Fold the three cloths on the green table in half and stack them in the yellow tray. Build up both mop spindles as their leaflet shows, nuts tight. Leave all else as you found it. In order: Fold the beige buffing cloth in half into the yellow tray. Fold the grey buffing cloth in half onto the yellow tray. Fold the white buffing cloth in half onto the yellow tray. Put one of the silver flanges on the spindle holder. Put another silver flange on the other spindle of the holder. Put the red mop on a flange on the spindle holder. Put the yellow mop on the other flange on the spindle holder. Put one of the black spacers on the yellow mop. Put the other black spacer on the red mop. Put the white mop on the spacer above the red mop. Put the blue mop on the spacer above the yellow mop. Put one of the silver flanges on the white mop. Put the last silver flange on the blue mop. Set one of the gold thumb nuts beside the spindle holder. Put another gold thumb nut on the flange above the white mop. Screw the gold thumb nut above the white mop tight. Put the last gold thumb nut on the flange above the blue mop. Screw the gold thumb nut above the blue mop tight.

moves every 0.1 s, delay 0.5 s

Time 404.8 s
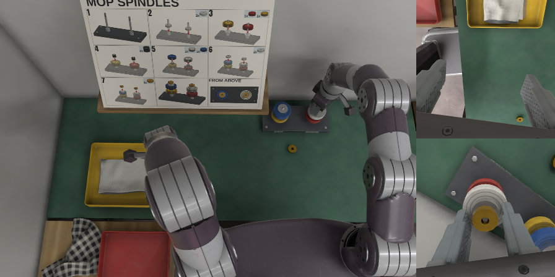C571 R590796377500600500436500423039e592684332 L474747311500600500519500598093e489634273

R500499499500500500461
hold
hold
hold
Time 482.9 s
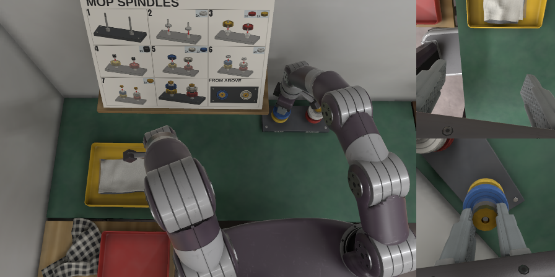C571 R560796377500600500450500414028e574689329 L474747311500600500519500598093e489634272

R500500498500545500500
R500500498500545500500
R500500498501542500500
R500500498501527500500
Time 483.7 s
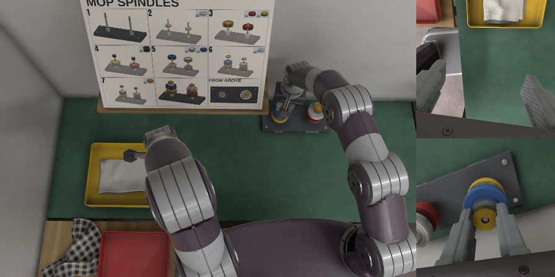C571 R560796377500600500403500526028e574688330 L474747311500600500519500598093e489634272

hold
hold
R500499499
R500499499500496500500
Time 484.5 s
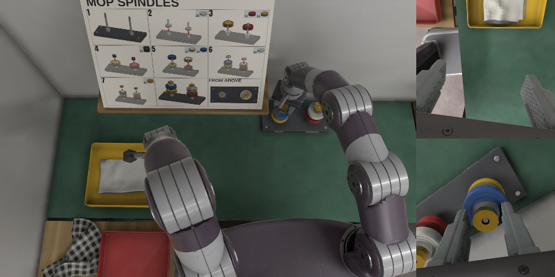C571 R560796377500600501409500541039e573688330 L474747311500600500519500598093e489634272

R501499499500448500500
R500499499500449500500
R500499499499449500500
R500499499499448500500
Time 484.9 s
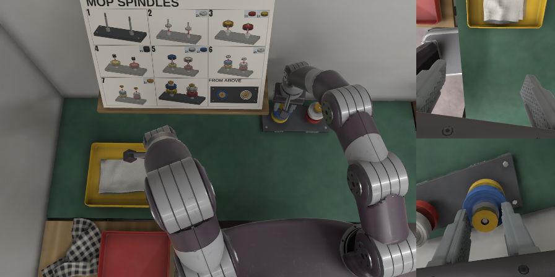C571 R560796377500600500400500496039e573688330 L474747311500600500519500598093e489634272

R501499499500448500500
R501499499500449500500
R501499499500449500500
R500499499500448500500
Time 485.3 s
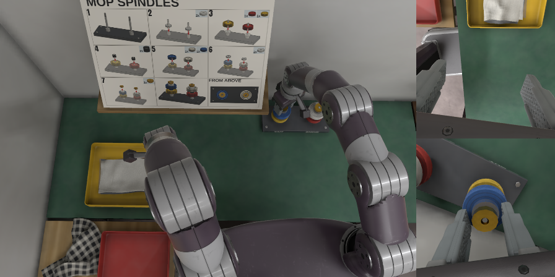C571 R560796377500600500423501436039e573688330 L474747311500600500519500598093e489634272

R500499499500448500500
R501499499499452500500
R501499499500469500500
hold
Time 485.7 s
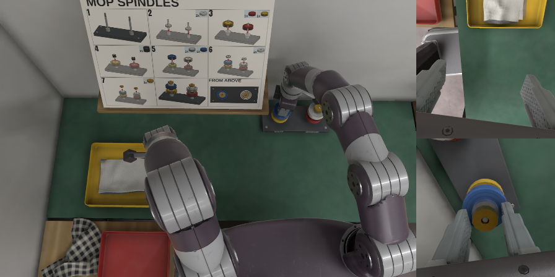C571 R560796377500600500497500400039e573688330 L474747311500600500519500598093e489634272

hold
R500499499500500500461
hold
hold
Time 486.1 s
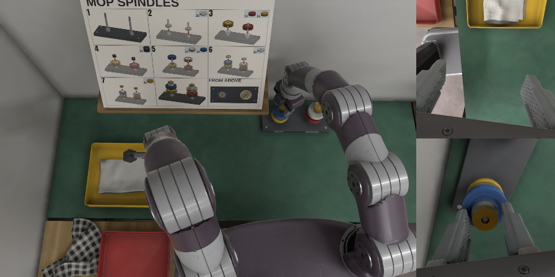C571 R560796377500600500555500416039e573688330 L474747311500600500519500598093e489634272

hold
hold
hold
R501500499500519500500
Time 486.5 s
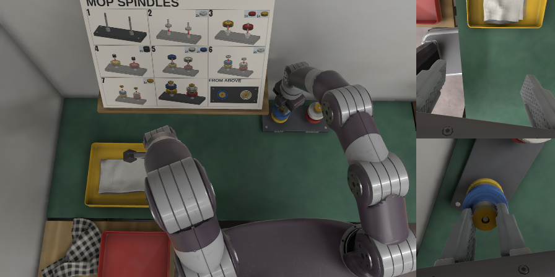C571 R560796377500600500559500419028e573688329 L474747311500600500519500598093e489634272

R501500499500537500500
R501500499500545500500
R501500499500545500500
R501500499500545500500
R501500499501545500500
R501500499501545500500
R501500499501545500500
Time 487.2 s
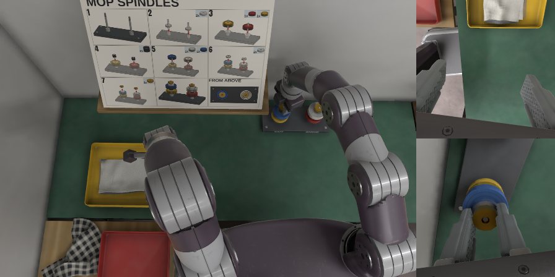C571 R560796377500600500536500407028e573688330 L474747311500600500519500598093e489634272

R501500499501545500500
R501500498501545500500
R501500498500545500500
R500500498500545500500
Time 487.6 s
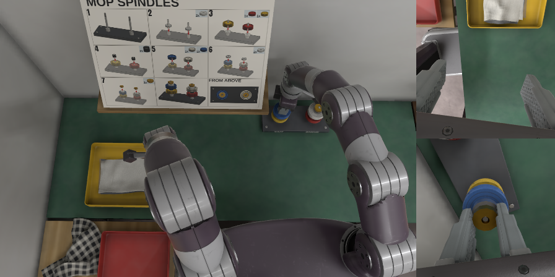C571 R560796377500600500464500407028e573689330 L474747311500600500519500598093e489634272

R500500498500545500500
R500500498500545500500
R500500498500545500500
R500500498500542500500
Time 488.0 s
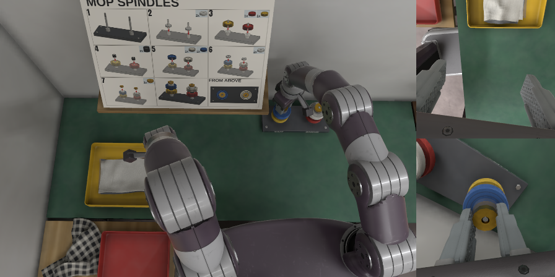C571 R560796377500600500419500441028e574688330 L474747311500600500519500598093e489634272

R500500498500527500500
R500500498500511500500
hold
hold
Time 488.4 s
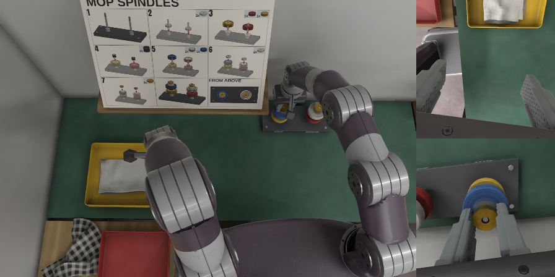C571 R560796377500600500400500502028e574689330 L474747311500600500519500598093e489634272

R500500498500499499511
hold
hold
hold
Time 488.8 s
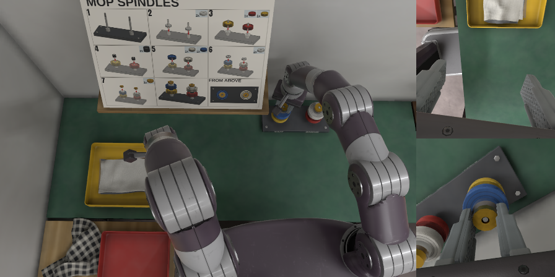C571 R560796377500600500409500542028e574689330 L474747311500600500519500598093e489634272

R500498500500497501500
R500499499500479501500
R501499499500460500500
R501499499500451500500
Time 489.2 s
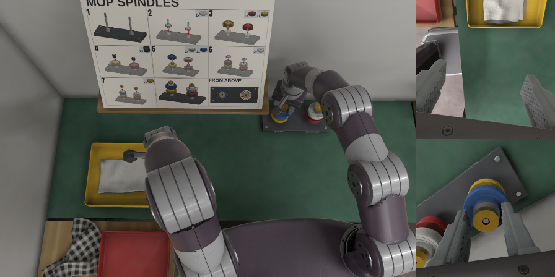C571 R560796377501600500409501541039e573689330 L474747311500600500519500598093e489634272

R500499499500449500500
R500499499500448500500
R501499499500448500500
R501499499500448500500
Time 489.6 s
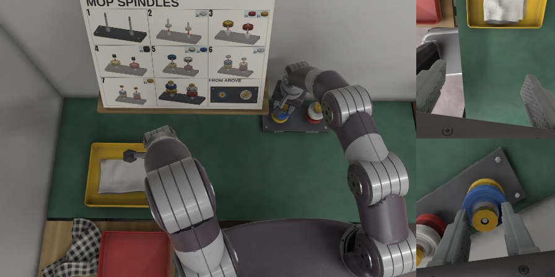C571 R560796377500600500405500530039e574689330 L474747311500600500519500598093e489634272

R501499499500449500500
R500499499499449500500
R500499499499448500500
R500499499500448500500
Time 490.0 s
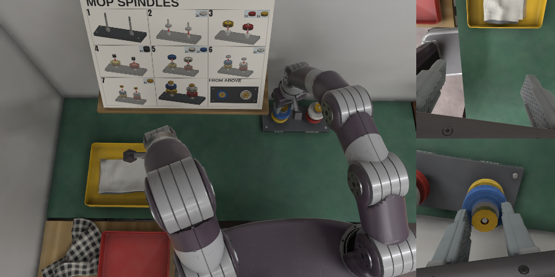C571 R560796377500600500413500451039e574689329 L474747311500600500519500598093e489634272

R501499499500449500500
R501499499500449500500
R501500499500452500500
R500499499500469500500
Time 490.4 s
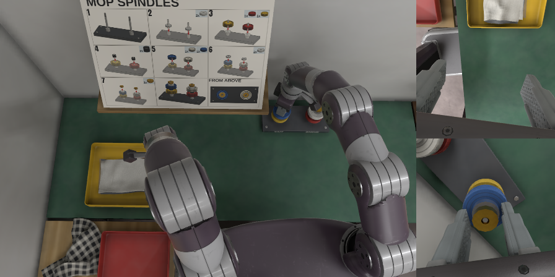C571 R560796377500600500470500405039e574689330 L474747311500600500519500598093e489634272

R500499499500488500500
hold
R501499499500500500461
hold
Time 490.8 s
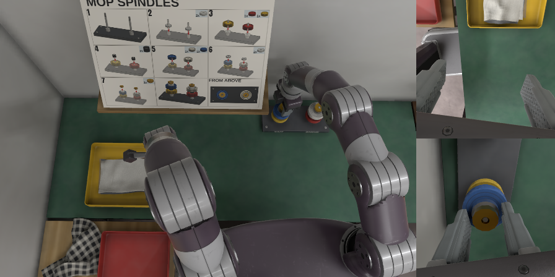C571 R560796377500600500542500409039e574689329 L474747311500600500519500598093e489634272

hold
hold
hold
hold
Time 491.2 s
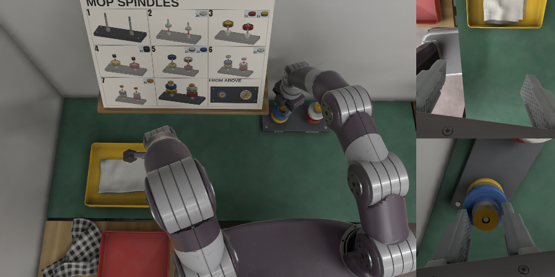C571 R560796377500600500559500419039e573689329 L474747311500600500519500598093e489634272

R501499499501519500500
R501499499501537500500
R501499499501544500500
R501499499501545500500
R501499499501545500500
R501499499501545500500
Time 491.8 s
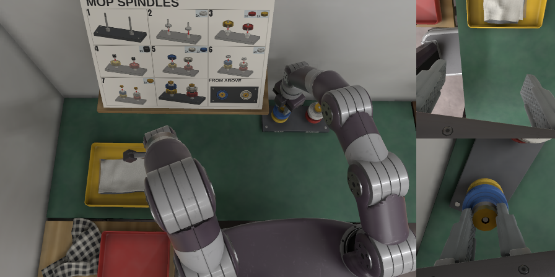C571 R560796377500600500557500418028e573689329 L474747311500600500519500598093e489634272

R501500499501545500500
R501500499501545500500
R501500499501545500500
R501500498501545500500
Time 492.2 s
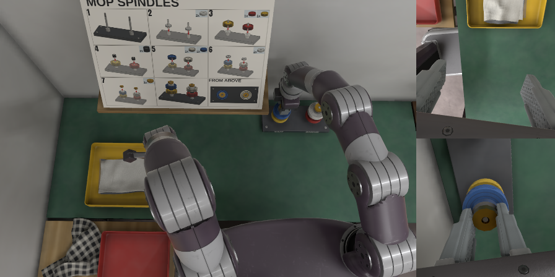C571 R560796377501600500496500400028e573689329 L474747311500600500519500598093e489634272

R500500498501545500500
R500500498500545500500
R500500498500545500500
R500500498500545500500
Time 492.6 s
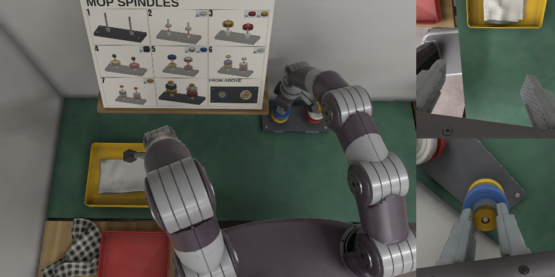C571 R560796377500600500430500428028e574689329 L474747311500600500519500598093e489634272

R500500498500545500500
R500500498501542500500
R500500498501527500500
R500500498500511500500
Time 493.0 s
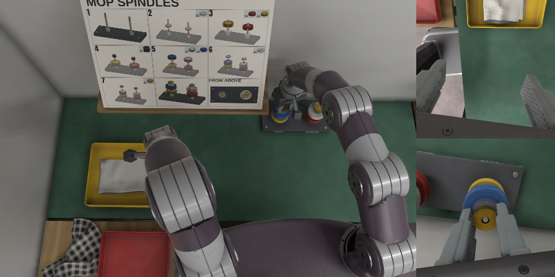C571 R560796377500600500403500478028e574689329 L474747311500600500519500598093e489634272

hold
hold
R500499499500500500500
hold
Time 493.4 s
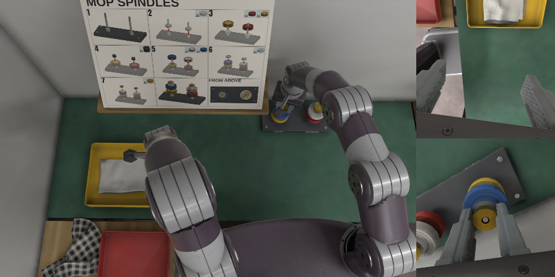C571 R560796377500600501407500537028e574689329 L474747311500600500519500598093e489634272

hold
hold
R500499499500500500511
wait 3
R501499499500498500500
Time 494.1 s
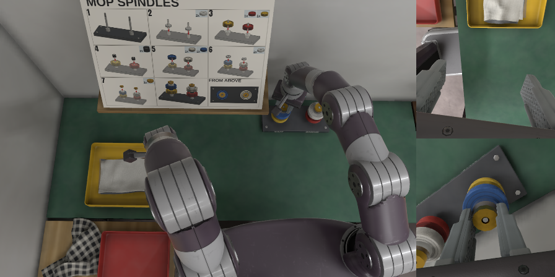C571 R560796377500600501409500542028e574689329 L474747311500600500519500598093e489634272

R501499499500482500500
R500499498499463500500
R500499498499452500500
R500500499500448500500
R500500500500448500500
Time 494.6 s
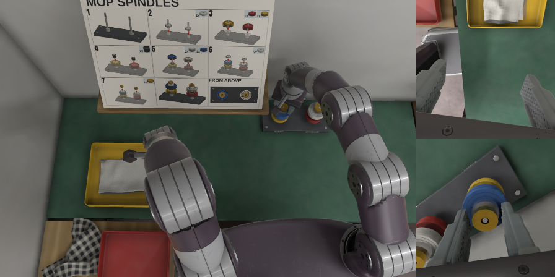C571 R560796377500600500409500542039e574689329 L474747311500600500519500598093e489634272

R500499499500448500500
R501499499500449500500
R501499499500448500500
R501499499499449500500
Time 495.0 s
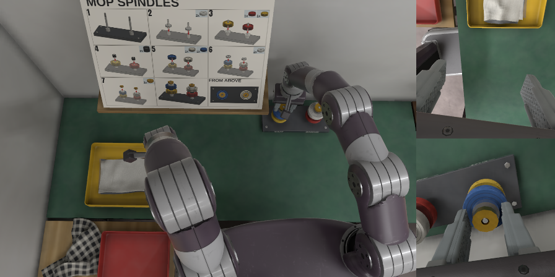C571 R560796377500600500400500490039e574689329 L474747311500600500519500598093e489634272

R500499499499448500500
R500499499500448500500
R500499499500448500500
R501499499500449500500
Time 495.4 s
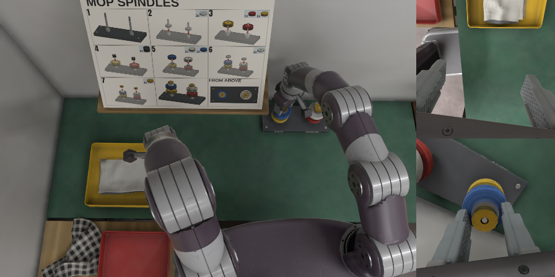C571 R560796377500600500434500425039e574689329 L474747311500600500519500598093e489634272

R501499499500450500500
R501499499500465500500
R500499499500485500500
R500499499500497500500
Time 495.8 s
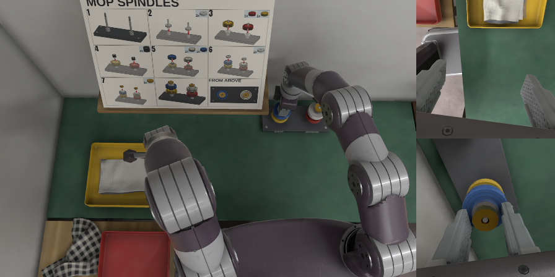C571 R560796377500600500503500400039e573689329 L474747311500600500519500598093e489634272

R500499499500500500461
hold
hold
hold
